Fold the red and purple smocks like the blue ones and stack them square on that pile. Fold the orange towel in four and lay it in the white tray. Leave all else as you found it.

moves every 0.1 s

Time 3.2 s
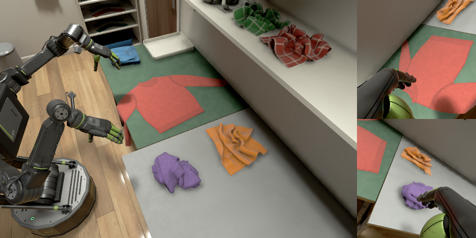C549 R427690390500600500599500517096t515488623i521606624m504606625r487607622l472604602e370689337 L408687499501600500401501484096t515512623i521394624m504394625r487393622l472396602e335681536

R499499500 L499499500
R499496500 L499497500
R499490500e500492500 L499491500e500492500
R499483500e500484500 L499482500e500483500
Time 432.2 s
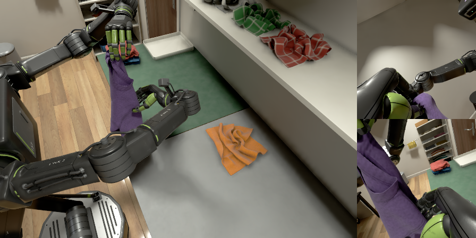C549 R461651400414550489488500599046t515516624i521577625m504577625r488578622l472580609e460620323 L449608409499574433502567574000t514461625i519448626m504450625r487453622l472451609e396634466

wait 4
Rt500504500i500497500m500496500r500496500l500497500
Rt500505500i500495500m500495500r500494500l500495500
Rt500505500m500495500r500494500
Rt500504500i500495500m500495500r500494499l500495500
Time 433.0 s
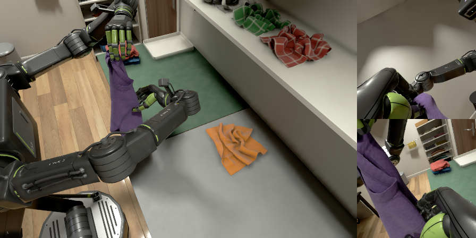C549 R461651400414550489488500599037t515520624i521573625m504573625r488573622l472575609e460620323 L449608409499574433502567574000t514461625i519448626m504450625r487453622l472451609e396634466

Rt500504500i500495500m500495500r500494500l500495500
Ri500495500m500495500r500494500l500495500
Rt500504500i500495500m500495500r500495500l500495500
Rt500504500i500495500m500495500r500494500l500495500
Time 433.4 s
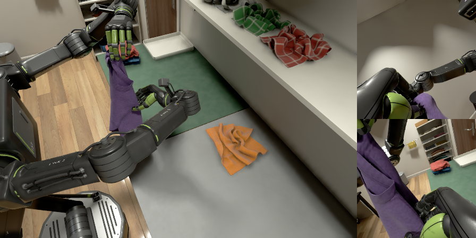C549 R461651400414550489488500599027t515524624i521567625m504567625r488566622l472569609e460620323 L449608409499574433502567574000t514461625i519448626m504450625r487453622l472451609e396634466

Rt500504500i500495500m500495500r500494500l500495500
Rt500504500i500495500m500495500r500495500l500495500
Rt500504500i500495500m500495500r500494500l500494500
Rt500504500i500495500m500495500r500494500l500494500
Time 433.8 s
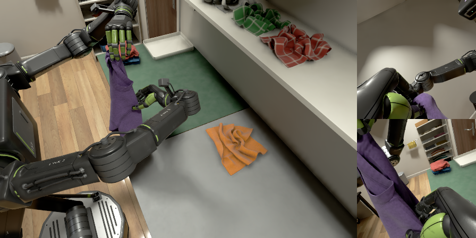C549 R461651400414550489488500599016t515529624i521561625m504560625r488559622l472563609e460620323 L449608409499574433502567574000t514461625i519448626m504450625r487453622l472451609e396634466

Rt500505500i500495500m500495500r500494500l500494500
Rt500505500i500495500m500495500r500494500l500494500
Rt500505500i500495500m500494500r500494500l501494500
Rt499505500i500494500m500494500r500494500l501494500
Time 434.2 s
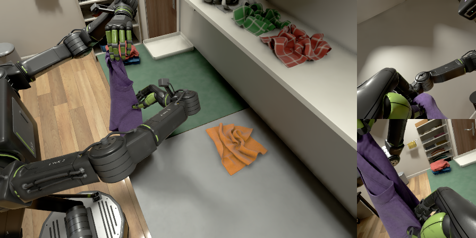C549 R461651400414550489488500599004t516535624i521555626m504554626r488551622l472555609e460620323 L449608409499574433502567574000t514461625i519448626m504450625r487453622l472451609e396634466

Rt499505500i500494500m500494500l500494500
Rt500505500i500494499m500495500
Rt500507499i500494498
Ri500496499m500498499
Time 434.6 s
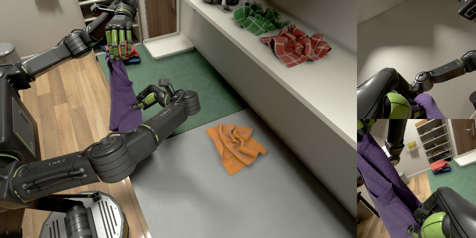C549 R461651400414550489488500599000t515536626i521551626m504549627r488547622l472549610e460620323 L449608409499574433502567574000t514461625i519448626m504450625r487453622l472451609e396634466

Rt501516495i499491497m500495497
Rt503525490i498486494m501492495
Rt503530487i498483493m501491495
hold
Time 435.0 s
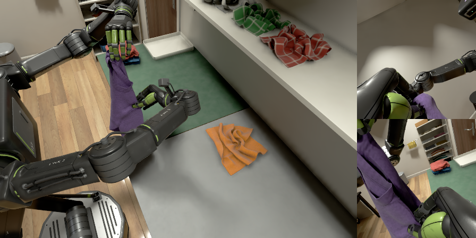C549 R461651400414550489488500599000t515538625i520551626m505549626r488547622l472549609e460620323 L449608409499574433502567574000t514461625i519448626m504450625r487453622l472451609e396634466

hold
hold
hold
hold
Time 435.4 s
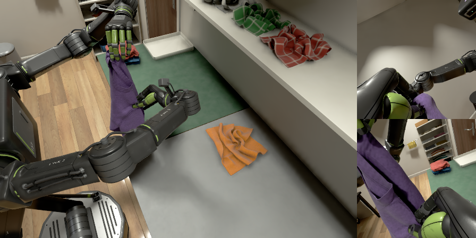C549 R461651400414550489488500599000t514538625i519550626m504548626r488547622l472549609e460620323 L449608409499574433502567574000t514461625i519448626m504450625r487453622l472451609e396634466

hold
hold
hold
hold
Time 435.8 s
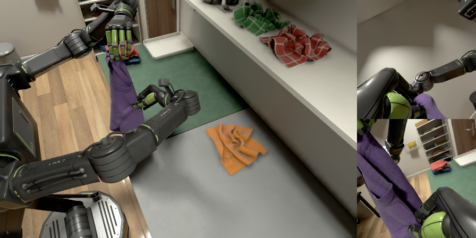C549 R461651400414550489488500599000t514538625i519550626m504548626r488547622l472549609e460620323 L449608409499574433502567574000t514461625i519448626m504450625r487453622l472451609e396634466

hold
hold
hold
hold
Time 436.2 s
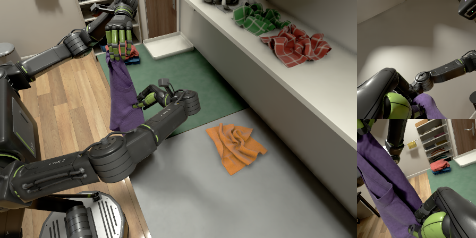C549 R461651400414550489488500599000t514538625i519550626m504548626r488547622l472549609e460620323 L449608409499574433502567574000t514461625i519448626m504450625r487453622l472451609e396634466

hold
hold
hold
hold
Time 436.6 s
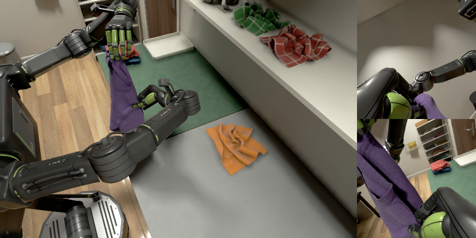C549 R461651400414550489488500599000t514538625i519550626m504548626r488547622l472549609e460620323 L449608409499574433502567574000t514461625i519448626m504450625r487453622l472451609e396634466

hold
hold
hold
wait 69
R500499497502502498500 L499500498500499500500
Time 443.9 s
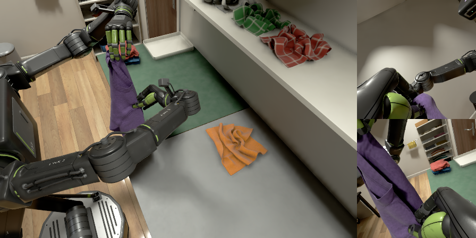C549 R461651400414550489488500599000t514538625i519550626m504548626r488547622l472549609e460620323 L449608409499574433502567574000t514461625i519448626m504450625r487453622l472451609e396634466

R502499495504504496500 L499501497500497500500
R503499492506506494500 L500502496500496500500
R504500490508507492500 L500502496499495500500
R505500489508508491500 L501502496499494500500
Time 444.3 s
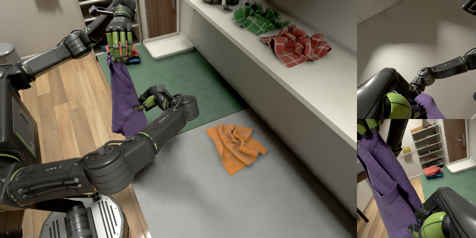C549 R463652398419558501496492600000t514538625i519550626m504548626r488547622l472549609e460618314 L450609407503574433497567574000t514461625i519448626m504450625r487453622l472451609e394636468

R505500489508508491500 L501502497500494499500
R504500490509508492500 L500503498500494499500
R504499491509509492500 L500504498499494500500e493505507
R504499491508509491500 L501504499499494500500e493502507
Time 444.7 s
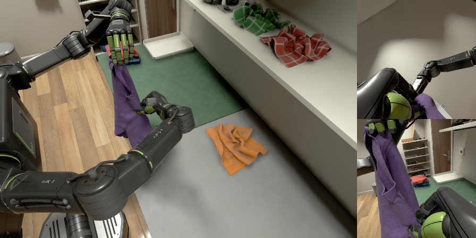C549 R466653394428567519507479598000t514538625i519550625m504548626r488547622l472549609e458617300 L451611406510573433490568573000t514461625i519448626m504450625r487453622l472451609e391639471

R503499491508508491500 L500503499499494500500e494503506
R503499492508508491500 L500503500499494500500
R503498493508508491500 L500503500499494499500
R503499493508508492500 L501503501500494499500
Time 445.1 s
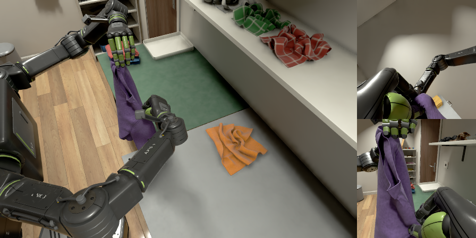C549 R468653391441572536515466593000t514538625i519550625m504548626r488547622l472549609e456618289 L452612406516572433484569571000t514461625i519448626m504450625r487453622l472451609e388641474

R502499493508508492500 L501503501500495500500
R502499494509508491500 L500504501499495500500
R502499495509508491500 L500504501499494500500
R501499495508508491500 L500504501500493500500
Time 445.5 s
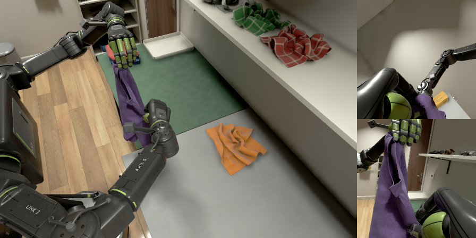C549 R471653389456573552521452585000t514538625i519550625m504548626r488547622l472549609e452622279 L454614407522572434478569569000t514461625i519448626m504450625r487453622l472451609e385642476

R501499495508508492500 L500504502500492500500
R501499496508508492500 L500504503499490499500
R501498497508508491500 L500504504499489499500
R500498497509508491500 L499504505500489499500
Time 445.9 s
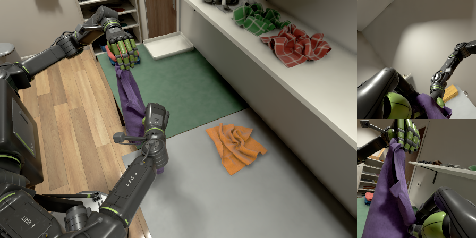C549 R472653388473571565523439576000t514538625i519550625m504548626r488547622l472549609e449628271 L455617408532571438469570564000t514461625i519448626m504450625r487453622l472451609e380644480

R500498496509508492500 L499504506500489500500
R500497496508508492500 L499504506499489500500
R501496497508508491500 L499504507499489499500
R500496498509508491500 L500505508500489499500
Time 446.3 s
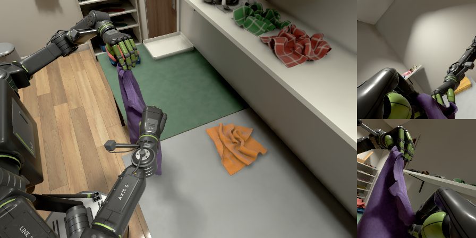C549 R474651387491564576523427564000t514538625i519550625m504548625r488547622l472549609e446636265 L456619411542571443459571557000t514461625i519448626m504450625r487453622l472451609e373644484

R500497498509508492500e498517496 L500505509500488499500e483493508
R500496498508508492500e494530495 L499504509499488500500e482491509
R500495498508509490500e494541496 L499504510499489500500
R501497498509509491500 L500506509500489500500
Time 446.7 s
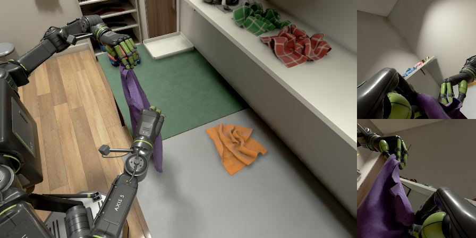C549 R475650386509554584521417552000t514538625i519550625m504548625r488547622l472549609e444649262 L457622415552570451449571549000t514461625i519448626m504450625r487453622l472451609e365641487

R500495499509508491500 L500504509500489499500
R501496500508508491500 L500505510500489499500
R501495500508508492500 L500505510500489500500
R501495501506508493500 L500505509500489500500
